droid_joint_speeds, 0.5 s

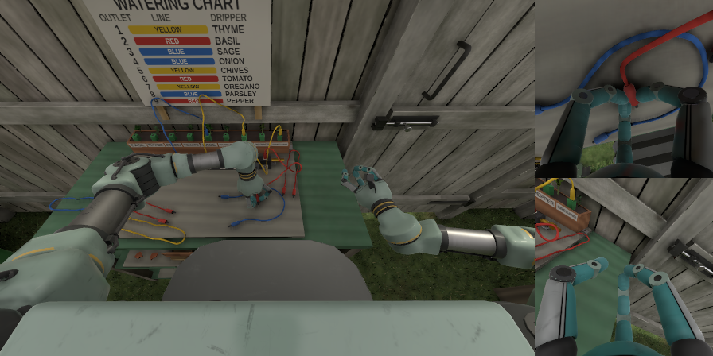R joints 51 72 -99 134 -18 -75 -141, 480 -301 161, 97 10 -22, 10 -100 -1, 17, tips 0 -34 147, 8 4 147, -6 3 146. L joints 65 22 -86 92 107 -99 -152, 444 47 14, -15 -10 -98, 30 -95 5, 7, tips 0 25 130, 6 3 132, -3 0 132. Torso joints 425. Base. Head 0 53. Camera 100 -2 632, 60 0 -80, 0 -100 0

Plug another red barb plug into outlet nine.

[0.00, 0.00, 0.00, 0.00, 0.00, 0.00, 0.00, 0.89, 0.000, 0.000, 0.000, 0.000, 0.000, 0.000, 0.000, 0.000, 0.000, 0.03, 0.01, 0.00, 0.03, 0.03, -0.01, 0.03, 0.88, 0.000, 0.000, 0.000, 0.000, 0.000, 0.000, 0.000, 0.000, 0.000, 0.000, 0.000, 0.000, 0.000, 0.00, 0.00]
